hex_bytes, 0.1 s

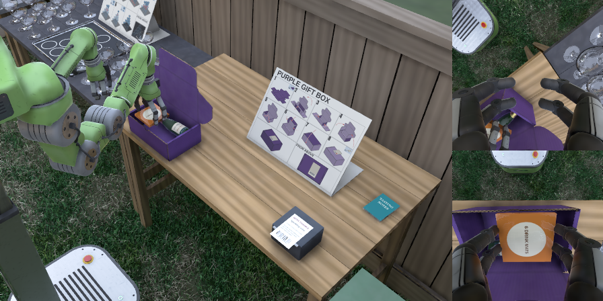R -287 1132 1393, 0 100 0, -70 0 72, 88, tips 19 -54 147, 18 50 147, -18 50 147, -18 -54 147. L -474 1107 1492, 10 99 10, -6 -9 99, 36, tips 18 26 131, 18 -26 131, -18 -26 131, -18 26 131. Base. Camera 2033, 0 69 72, 100 0 0

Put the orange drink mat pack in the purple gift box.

7ED80083A8008008006BF800800800800800800800800800800800800800800800800800800B6A800800800800800800800800800800800800800800800
